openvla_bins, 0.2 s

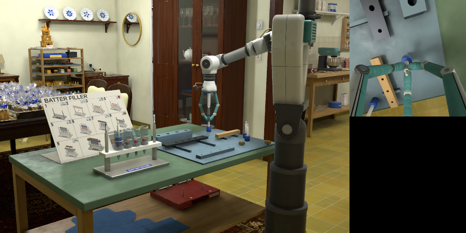R 178 13 2072, 0 98 19, 9 -19 98, 5, tips 0 -10 199, 7 3 200, -8 4 199. Base. Camera 507, 0 -98 -19

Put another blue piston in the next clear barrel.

127 127 127 128 128 128 0 128 129 127 127 128 127 129 128 127 128 128 128
